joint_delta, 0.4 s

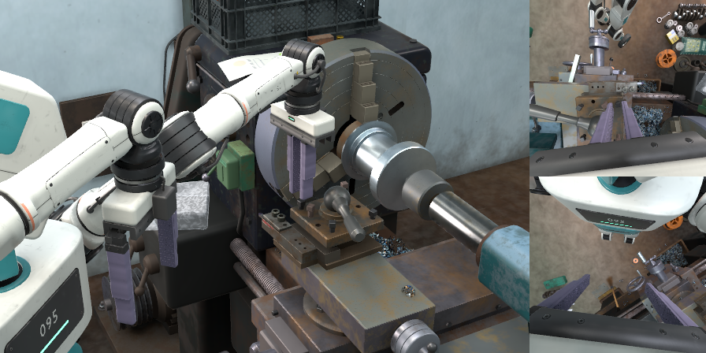R joints 153 3 -102 73 -28 103 -110, 304 28 383, 0 0 -100, 0 100 0, 128. L joints 135 -5 98 77 46 97 165, 383 508 289, 0 0 -100, -83 56 0, 20. Torso joints 378. Camera 785 -868 1113, -28 83 -49, 95 32 -1

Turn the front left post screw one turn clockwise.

L499503500498501499499500
